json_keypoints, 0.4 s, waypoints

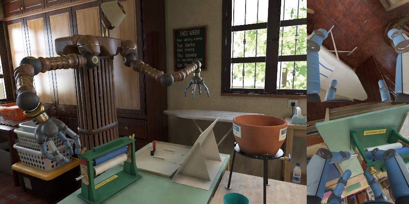R 518 -833 220, 37 29 -88, 70 54 47, 63, tips 0 -40 179, 40 0 179, -2 43 180, -40 0 179. L 607 564 299, 0 0 -100, 4 -100 0, 195, tips 0 110 179, 110 0 179, 0 -110 179, -110 0 179. Base. Camera 1314 -1426 596, -50 85 -17, 86 51 -4
{"right": {"points": [472.9, -867.5, 325.8, 488.4, -855.6, 200.3, 546.8, -810.8, 239.4], "thumb": [0.0, -39.9, 179.0], "index": [39.8, -0.1, 179.0], "middle": [-1.6, 43.0, 179.7], "ring": [-40.4, -0.2, 178.8]}, "left": {"points": [607.4, 564.1, 419.1, 612.0, 456.3, 299.2, 602.9, 671.5, 298.9], "thumb": [0.0, 109.7, 178.8], "index": [109.8, 0.0, 178.8], "middle": [0.0, -109.8, 178.8], "ring": [-109.8, 0.0, 178.8]}, "base": [0.0, 0.0, 0.000]}

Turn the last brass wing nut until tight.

{"right": {"points": [462.2, -831.6, 325.4, 479.8, -818.1, 201.3, 533.7, -776.5, 237.5], "thumb": [0.0, -40.0, 179.0], "index": [39.5, -0.2, 178.8], "middle": [1.3, 36.7, 178.0], "ring": [-40.9, 0.3, 179.5]}, "left": {"points": [606.6, 564.2, 419.4, 611.3, 456.4, 299.6, 602.2, 671.6, 299.3]}, "base": [0.1, 0.1, 0.000]}
